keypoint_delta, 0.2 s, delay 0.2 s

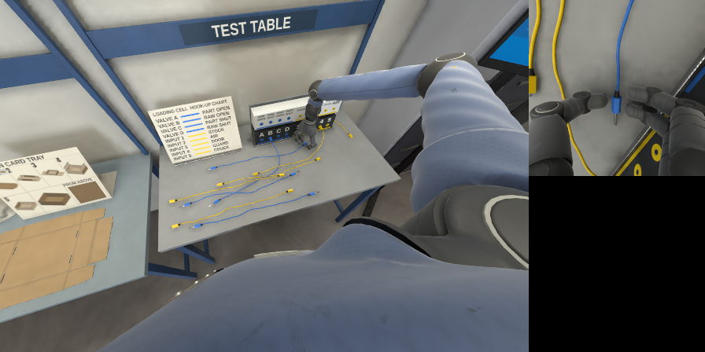R 245 834 762, 0 100 0, -64 0 77, 26, tips 0 -25 159, 15 24 160, -15 24 160. Base. Head -17 57. Camera 843, 0 85 53, 100 0 0

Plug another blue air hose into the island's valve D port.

R500502499498500505503499498t500500499i500500500m500500499 B500500500 E501500
